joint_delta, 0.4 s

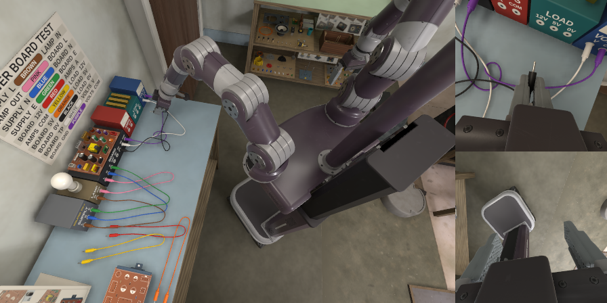R joints 52 -11 23 136 0 31 -31, 189 -354 225, 0 0 -100, -35 -94 0, 94. L joints 10 47 26 73 -59 26 100, 572 360 86, 25 43 -87, 85 -53 -1, 11. Torso joints 757. Base. Camera -81 448 872, 35 -27 -90, -56 -83 4

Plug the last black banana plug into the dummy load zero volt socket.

R501500500500500500499500 L532673368392626460231489 B500500500
